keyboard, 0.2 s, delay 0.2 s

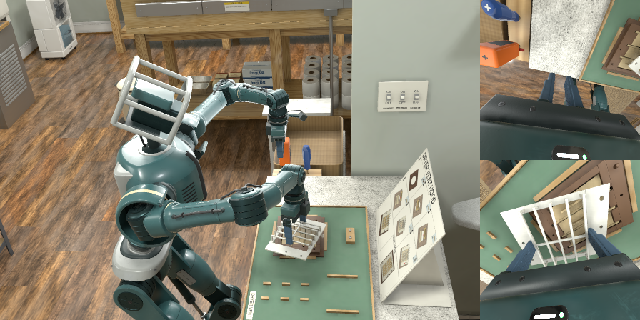R 68 1184 1443, 1 100 -1, 47 1 88, 99. L 43 1093 1771, 0 100 0, -13 0 -99, 20. Base. Camera 1267, -5 53 85, 100 9 0

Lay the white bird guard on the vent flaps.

R> a1 f7 w14 q5 x11
